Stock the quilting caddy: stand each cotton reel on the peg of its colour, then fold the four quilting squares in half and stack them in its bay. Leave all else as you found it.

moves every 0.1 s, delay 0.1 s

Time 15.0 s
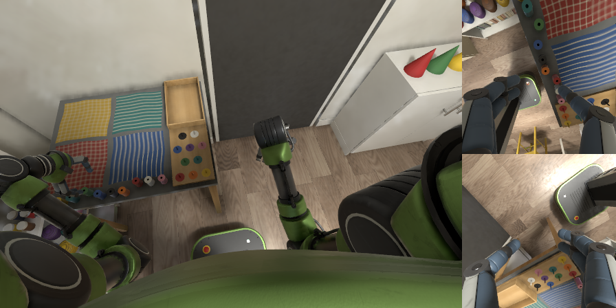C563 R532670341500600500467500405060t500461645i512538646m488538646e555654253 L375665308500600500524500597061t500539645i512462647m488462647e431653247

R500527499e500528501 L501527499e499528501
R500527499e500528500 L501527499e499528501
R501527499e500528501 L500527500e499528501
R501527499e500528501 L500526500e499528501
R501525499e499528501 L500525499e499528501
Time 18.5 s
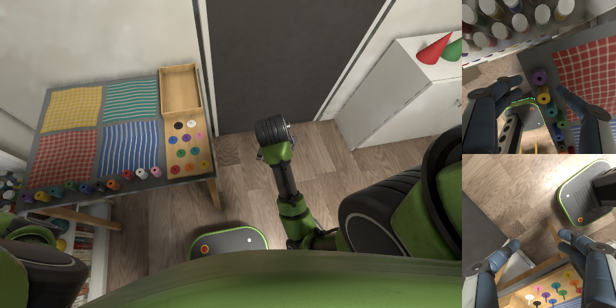C564 R530669341500600500467500405060t500461645i512538646m488538646e553655255 L302678300500600500521500598052t500535646i512466647m488466647e381630257

hold
hold
L501499500
L502499501
hold
L501498501
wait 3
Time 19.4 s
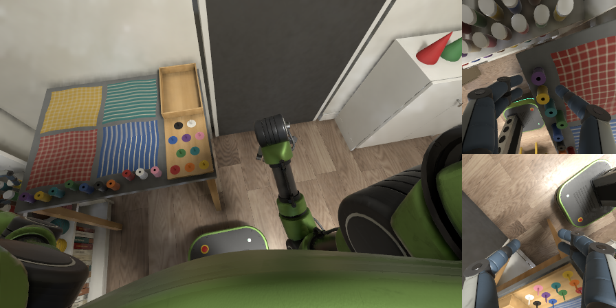C564 R530669341500600500467500405060t500461645i512538646m488538646e553655255 L302678301500600500521500598052t500535646i512466647m488466647e381630258

L502502499
L503506499
L503512498
L503517498
L503522498501500500500
L503525498
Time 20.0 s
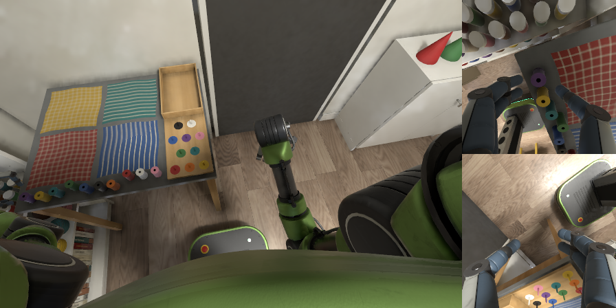C564 R530669341500600500467500405060t500461645i512538646m488538646e553655255 L303682301500600500521500598052t500535646i512466647m488466647e382630257

L503525499
L502523499
L502519499500500500500
L501514499
L501508499
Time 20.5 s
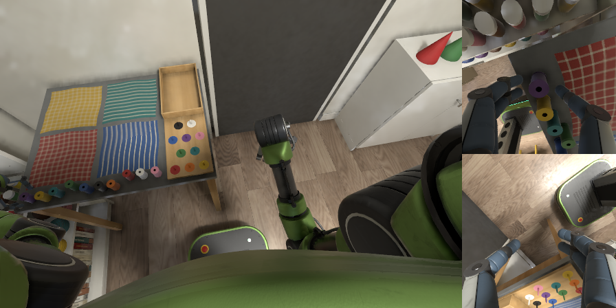C564 R530669341500600500467500405060t500461645i512538646m488538646e553655255 L303692301500600500521500598052t500535646i512466647m488466647e382631257

hold
hold
Lt500496500i500505500m500505500
Lt500495500i500506500m500506500
Lt500495500
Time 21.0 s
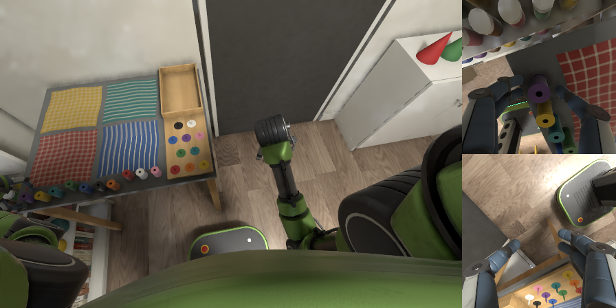C564 R530669341500600500467500405060t500461645i512538646m488538646e553655255 L303694300500600500521500598049t500534646i512468647m488468647e382631257

Lt500495500i500506500m500506500
Lt500495500i500506500m500506500
Lt500495500i500506500m500506500
Lt500495500i500506500m500506500
Lt500495500i500506500m500506500
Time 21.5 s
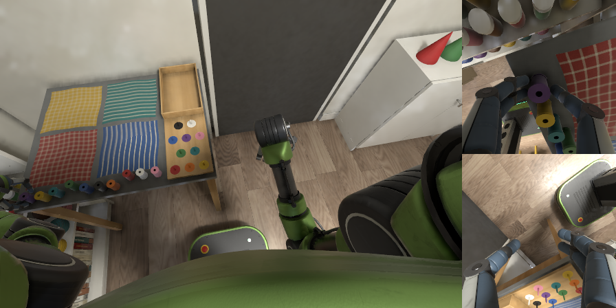C564 R530669341500600500467500405060t500461645i512538646m488538646e553655255 L303694300500600500521500598033t500526646i512477647m488477647e382631257

Lt500495500i500506500m500506500
Lt500495500i500506500m500506500
Lt500499499i500502499m500502499
Lt500492497i500506497m500506497
Lt500485494i500511495m500511495
Lt500479492i500515494m500515494
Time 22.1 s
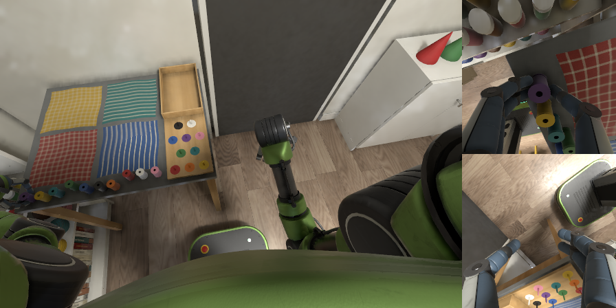C564 R530669341500600500467500405060t500461645i512538646m488538646e553655255 L303694300500600500521500598024t500523646i512482647m488482647e382631257

hold
Lt500482493m500515495
hold
hold
L501491500
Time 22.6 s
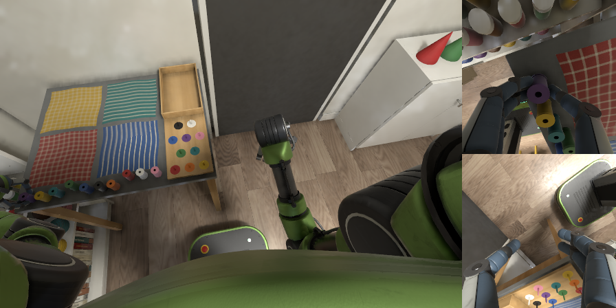C564 R530669341500600500467500405060t500461645i512538646m488538646e553655255 L303694300500600500521500598021t500521645i512482646m488482646e382631257

L501482500
L501469500
L504459500
L514455505
L526456512
